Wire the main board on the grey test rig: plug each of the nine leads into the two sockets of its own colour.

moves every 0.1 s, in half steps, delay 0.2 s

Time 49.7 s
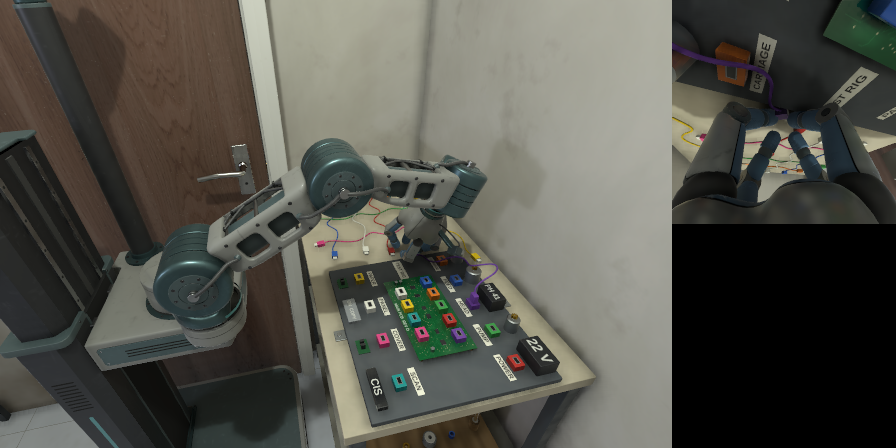C534 R541633422477590537406469516026t500477657i519500655m500522656r480500656e500557368

R501488498t500502499i501500500m500498499r501500499
R500486500500498500500m500498500
R499482502r501500500
R500482500t500501500
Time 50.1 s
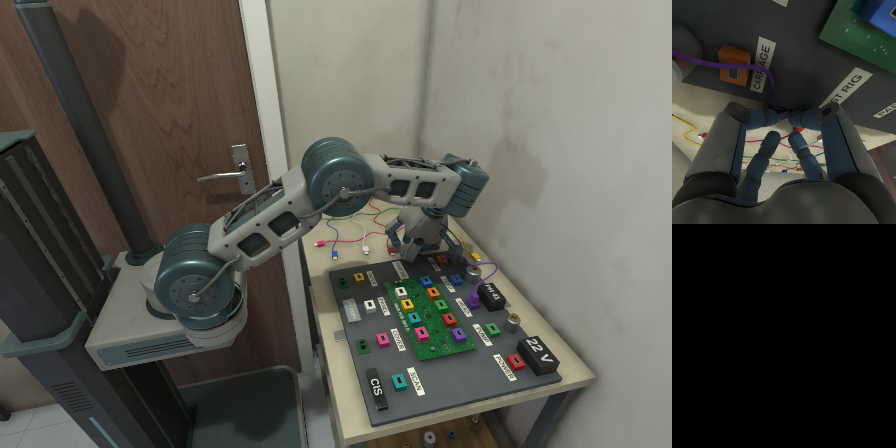C534 R541632422477590537406469517024t500478656i521500656m500521656r481500656e500556368

R500484500t500498501i502500501m500502501r497500501
Rt500500501i499500500m500499500r501500500
Rt500501502i500500502m500500502r499500502
Rt500501500i499500500m500498500r502500500
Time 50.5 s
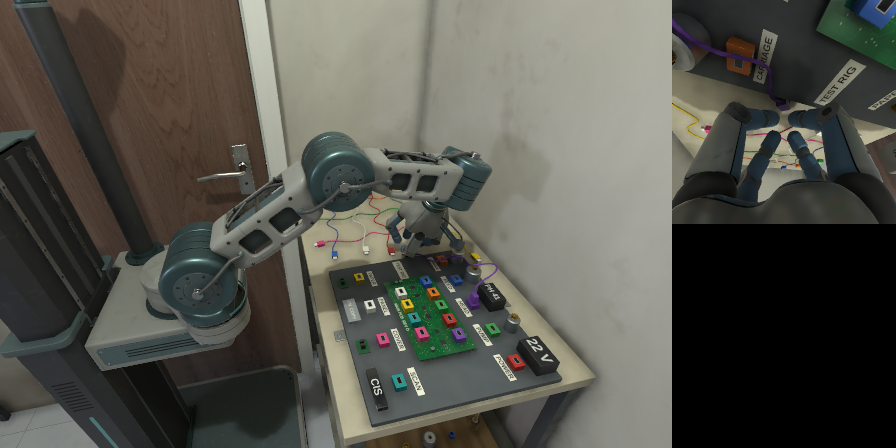C534 R541628422477590537406469516023t500478656i521500656m500520656r480500656e501554369

Rt500501500i500500501m500500501r499500501
R501500498501500498500t500494500i506500501m500508501r492500501
R507494491508502488500i507500501m500508501r492500501
R513488483515504475500m500507500
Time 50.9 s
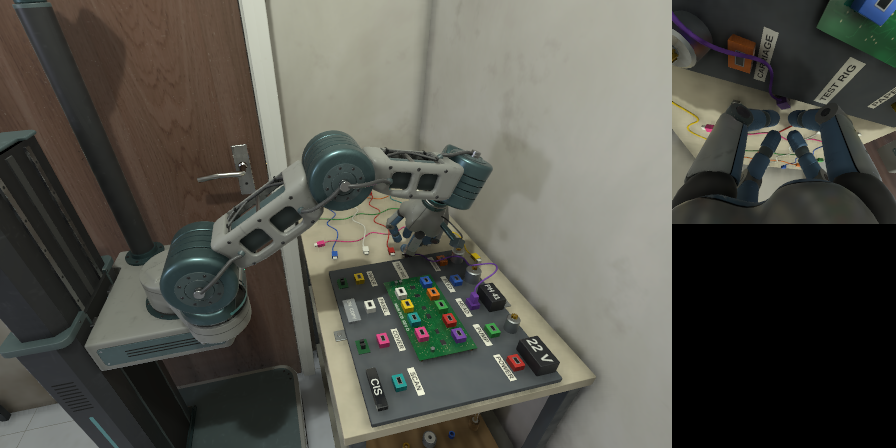C534 R541628422477590537406469516022t500479657i521500657m500520657r480500657e500554369

R514484479520506466500
R516486481520506466500
R515494483517506469500
R513502485514504473500
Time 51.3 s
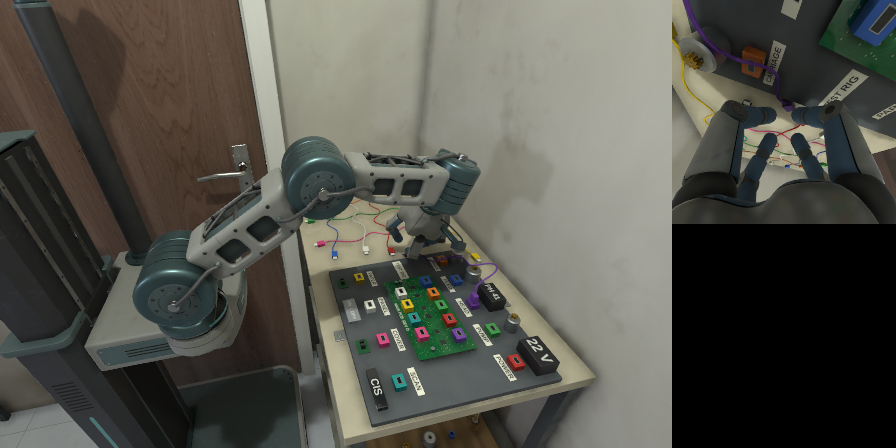C534 R544626419494588547403484516035t500473658i527500657m500527657r473500658e488554359

R507514491509502484500
R502520501
R507518512
R511506520
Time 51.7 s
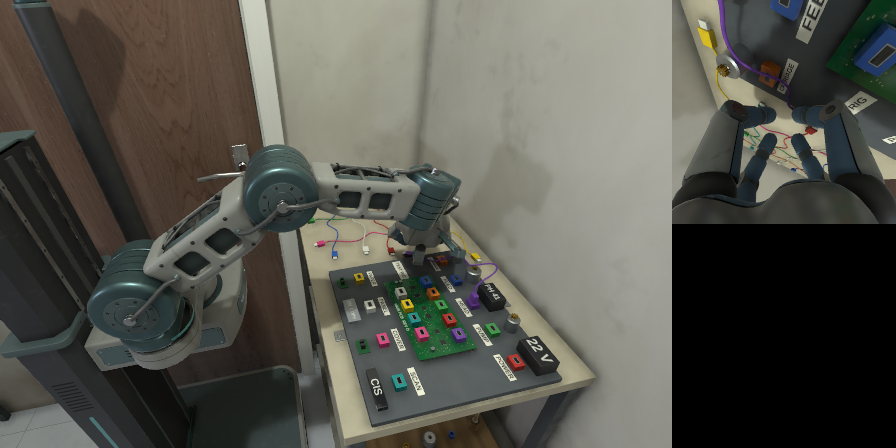C534 R546628417507584554402498517036t500473658i528500658m500528657r473500658e481555356

R512500524
R510502525
R508506525
R508506525
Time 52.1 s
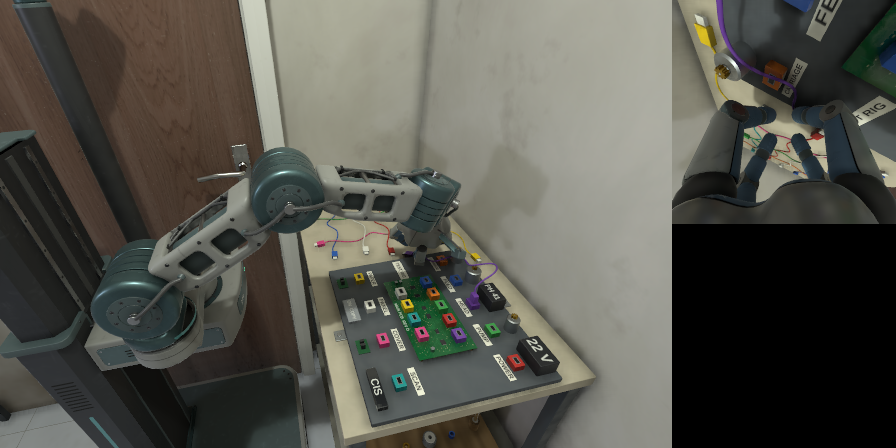C534 R548629421507584554402497517036t500473658i528500658m500528657r473500658e484556359

R510508525
R510506525
R506502522
R505496520
